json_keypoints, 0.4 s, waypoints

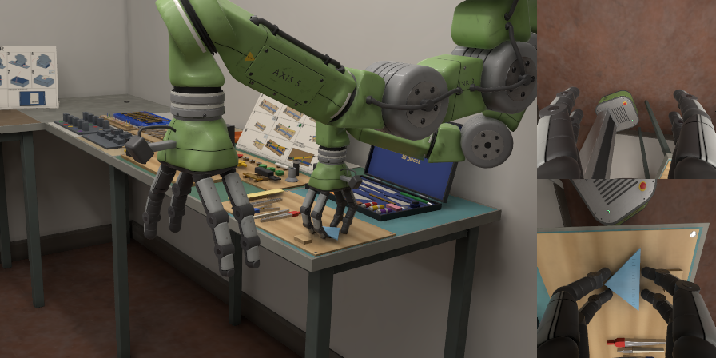R 385 -129 17, 0 0 -100, 49 87 0, 42, tips 18 -30 147, 18 29 146, -18 29 146, -18 -30 147. L 320 531 217, 0 0 -100, 92 -38 0, 126, tips 18 74 147, 18 -74 147, -18 -74 147, -18 74 147. Base. Camera -54 1159 495, 40 -88 -26, -91 -42 3
{"right": {"points": [385.9, -129.0, 136.5, 370.0, -156.4, 16.7, 400.7, -102.3, 16.4], "thumb": [18.3, -29.5, 147.0], "index": [18.4, 28.7, 146.2], "middle": [-18.4, 29.1, 146.1], "ring": [-18.4, -29.5, 146.7]}, "left": {"points": [320.0, 531.6, 336.7, 387.1, 503.5, 216.5, 252.0, 559.2, 216.9], "thumb": [18.4, 74.0, 146.6], "index": [18.4, -74.1, 146.5], "middle": [-18.4, -74.1, 146.5], "ring": [-18.4, 74.1, 146.5]}, "base": [0.0, 0.0, 0.000]}

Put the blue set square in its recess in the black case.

{"right": {"points": [385.8, -128.7, 136.1, 375.8, -145.8, 16.2, 394.8, -112.3, 16.0], "thumb": [18.3, -20.4, 147.0], "index": [18.4, 21.6, 147.0], "middle": [-18.4, 21.9, 146.9], "ring": [-18.4, -22.5, 146.7]}, "left": {"points": [320.0, 531.5, 336.8, 387.0, 503.4, 216.6, 251.9, 559.0, 217.0]}, "base": [0.0, 0.2, 0.000]}
